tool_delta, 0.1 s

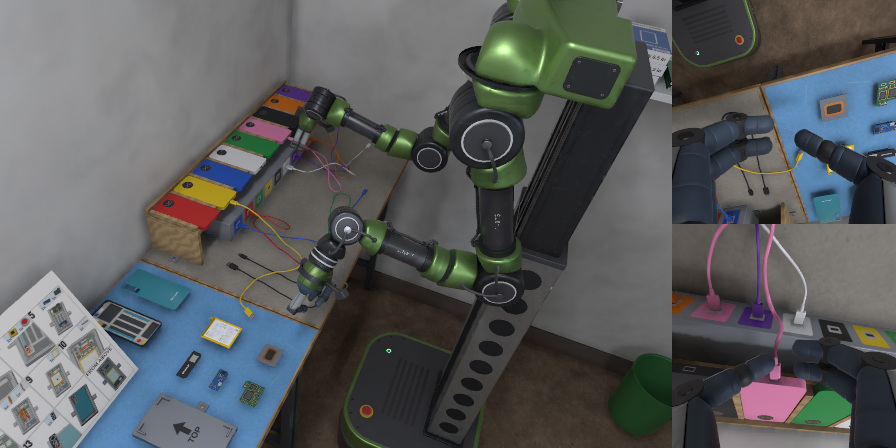R -44 939 1385, -33 94 11, -12 7 -99, 16, tips 0 -17 129, 12 16 130, -12 16 131. L 22 941 726, -7 100 2, -66 -3 -75, 18, tips 0 18 129, 12 -17 131, -12 -17 131. Base. Camera 1063, 6 68 73, 100 -9 0

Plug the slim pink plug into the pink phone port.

R496501501500500500500t500501500i500500500m500501500 L500500500500500500499t500500500i500501500m500500500 B500500500
